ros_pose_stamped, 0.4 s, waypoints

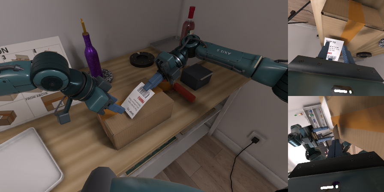R 459 -128 921, -30 83 -47, 15 -45 -88, 0. L 423 -16 905, 20 -53 -82, 94 35 0, 42. Base. Head -15 44. Camera 108 -21 1235, 70 -19 -69, -26 -97 0
right_pose: {position: {x: 0.4591, y: -0.1282, z: 0.9208}, orientation: {x: -0.846, y: -0.144, z: 0.094, w: 0.504}}
right_gripper: {position: 0.0000}
left_pose: {position: {x: 0.4230, y: -0.0158, z: 0.9047}, orientation: {x: 0.543, y: 0.785, z: -0.167, w: 0.245}}
left_gripper: {position: 0.0416}
base: {forward: 0.0000, left: 0.0000, turn_left: 0.000}
head: {pan: -0.262, tilt: 0.767}

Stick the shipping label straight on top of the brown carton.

right_pose: {position: {x: 0.4658, y: -0.1402, z: 0.8828}, orientation: {x: -0.847, y: -0.142, z: 0.092, w: 0.505}}
left_pose: {position: {x: 0.4240, y: -0.0267, z: 0.8944}, orientation: {x: 0.544, y: 0.785, z: -0.167, w: 0.245}}
